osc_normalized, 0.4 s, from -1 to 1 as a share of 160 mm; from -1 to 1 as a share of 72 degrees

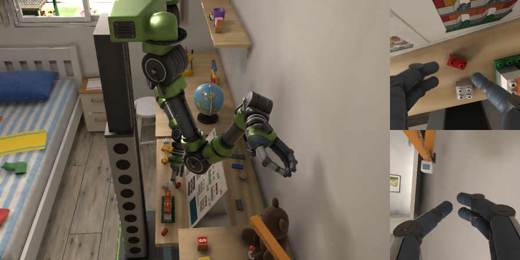R 384 -636 678, 41 -86 -30, 85 48 -20, 6, tips 0 -12 146, 12 11 147, -12 11 147. L 122 -29 58, 0 0 -100, -38 -92 0, 44, tips 0 31 145, 12 -30 146, -12 -30 146. Base. Camera 73 -1266 1305, 9 79 -61, 100 -9 2

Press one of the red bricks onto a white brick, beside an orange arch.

[0.000, 0.000, 0.000, 0.000, 0.000, 0.000, 0.91, 0.000, 0.000, 0.000, 0.000, 0.000, 0.000, 0.000, 0.000, 0.000, -0.008, -0.012, -0.184, -0.004, -0.008, 0.000, 0.29, 0.000, 0.000, 0.000, 0.000, 0.000, 0.000, 0.000, 0.000, 0.000, 0.000, 0.000, 0.000]
